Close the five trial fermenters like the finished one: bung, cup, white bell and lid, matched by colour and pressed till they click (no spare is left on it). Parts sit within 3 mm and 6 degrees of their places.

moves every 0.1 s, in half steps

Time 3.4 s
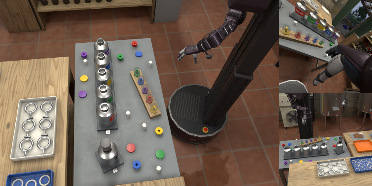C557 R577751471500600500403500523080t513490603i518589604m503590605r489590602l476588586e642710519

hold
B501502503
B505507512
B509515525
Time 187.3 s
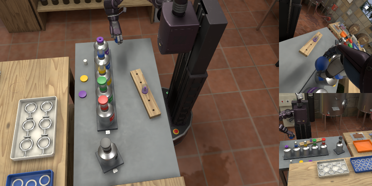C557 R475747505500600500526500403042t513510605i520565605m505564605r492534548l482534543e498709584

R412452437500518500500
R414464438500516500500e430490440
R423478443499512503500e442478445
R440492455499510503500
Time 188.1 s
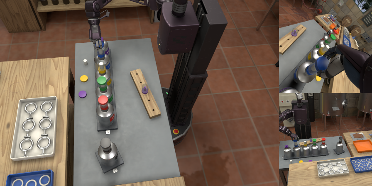C557 R451741489500600500512500401042t513510605i520565605m505564605r492534548l482534543e480707566

hold
hold
hold
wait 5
R504498498
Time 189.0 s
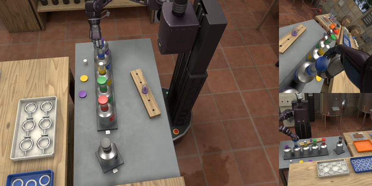C557 R451741489500600500512500401042t513510605i520565605m505564605r492534548l482534543e480707566

hold
hold
hold
R505510497498500514500
R508520498496500529500
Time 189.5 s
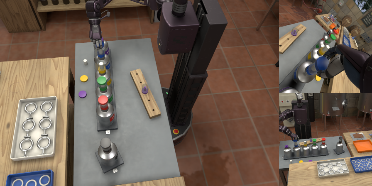C557 R451741489497600500512500401042t513510605i520565605m505564605r492534548l482534543e481708567

R506516499498500523500
R499508498
R495506498500500496500
R497506497501500488500
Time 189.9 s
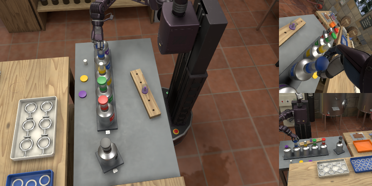C557 R451744489488599498512500401042t513510605i520565605m505564605r492534548l482534543e482709569

R499506498501500482500
R501508497502500479500
R501506497502500486500
hold
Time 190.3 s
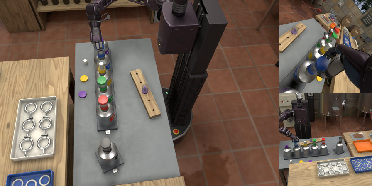C557 R451746489500600500512500401042t512510605i520565605m505564605r492534548l482534543e481710567

hold
hold
Rt501512499i499494499m500494499r500501500
Rt501500500i500500501m500499500r500500499
Rt500498500i500502500m500502500r500499500
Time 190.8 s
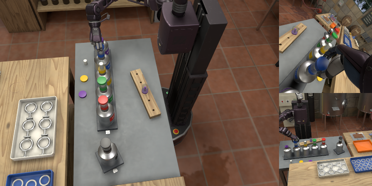C557 R451746489500600500512500401044t513508605i520566606m505565605r492535547l482534543e481710567

Rt500496500i500504500m500504500r500499500
Rt500494500i500509500m500509500r500500502l500500501
Ri500507500r500500503
Rt500499500m500505500r500501504l500499504
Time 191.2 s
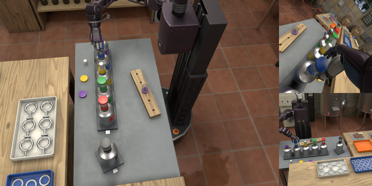C557 R451746489500600500512500401058t512503605i520574606m505573605r492534550l482534544e481710567

Rm500501500r500500505l500499503
R501490497r500499503
R502472499r500499503l500500501
R504468480l501500503
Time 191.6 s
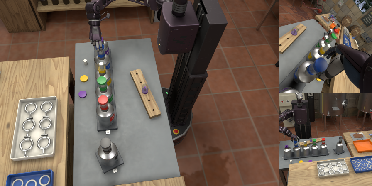C557 R451742489500600500512500401057t512504605i520574606m505574605r492533554l482533547e480709567

R508484450r500500502
R508506441
R504522465e489506481
R502528490
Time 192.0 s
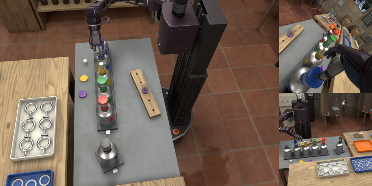C557 R452743480500600500512500401058t513503604i520574606m505574605r492533556l482533550e477709561

R503528501t500501500
R503532501
Rt501502500
Rt502503501
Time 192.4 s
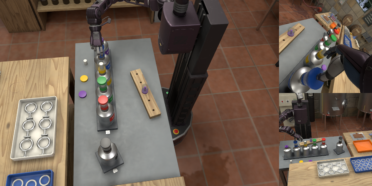C557 R452744480499600502511502401059t511502604i520574606m505574605r492533556l482533550e476709560

Rt503504501
Rt503505501
R497524503t503502501i500503500m500503500
R497502503t504502501
R504480500494498496500m500503500
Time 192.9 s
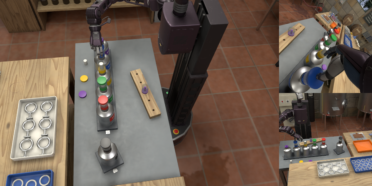C557 R452744480499600503512503401059t512504604i520576606m505576605r492533556l482533550e476708560

R531470486495494498500t504500501
R564474468496488500500t500498500
R587492455498482501500t498498500
R596508451500478500500e489504481
